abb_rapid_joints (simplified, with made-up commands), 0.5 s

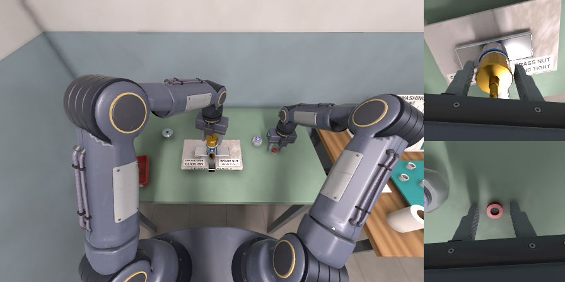R joints 16 45 8 86 -33 50 11, 527 -301 14, 0 0 -100, 0 -100 0, 45. L joints -35 44 -9 84 -13 62 17, 483 -2 141, 0 0 -100, -30 -95 0, 57. Torso joints 504. Base. Head 0 52. Camera 49 -1 691, 61 0 -79, 0 -100 0
T_ROB_R: MoveAbsJ [16.3,44.7,7.7,86.2,-33.3,50.3,10.9], v10, fine, tool0;
T_ROB_R: g_MoveTo 44.5;
T_ROB_L: MoveAbsJ [-35.2,44.2,-9.3,83.8,-12.7,62.4,17.4], v10, fine, tool0;
T_ROB_L: g_MoveTo 57.2;
Set_torso [503.9];
Set_base [0.0,0.0,0.0];
Set_head [-0.1,52.0];

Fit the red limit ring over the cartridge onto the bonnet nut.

T_ROB_L: MoveAbsJ [-44.8,46.1,-24.5,84.0,-1.0,61.3,72.3], v150, fine, tool0;
Set_base [0.0,-0.1,0.0];
Set_head [-0.2,51.9];
